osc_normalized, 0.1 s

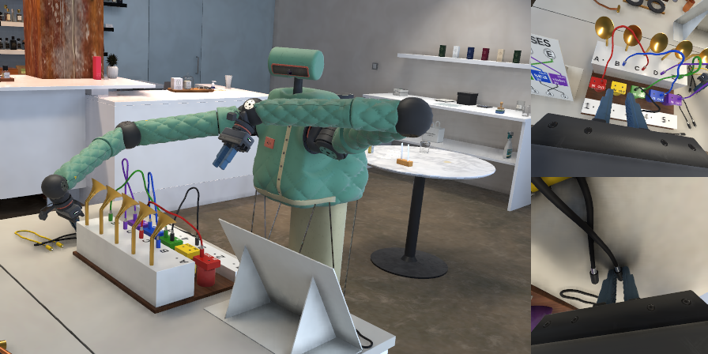R 863 -291 18, -46 -6 -89, 12 -99 0, 12. L 647 252 364, 64 -1 -77, 0 -100 1, 23. Base. Camera 1754 1642 780, -66 -71 -25, -74 67 6

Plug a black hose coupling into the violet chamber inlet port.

[0.002, -0.001, 0.040, 0.000, 0.000, 0.000, 1.00, 0.000, 0.000, 0.000, 0.000, 0.000, 0.000, 0.58, 0.000, 0.000, 0.000]
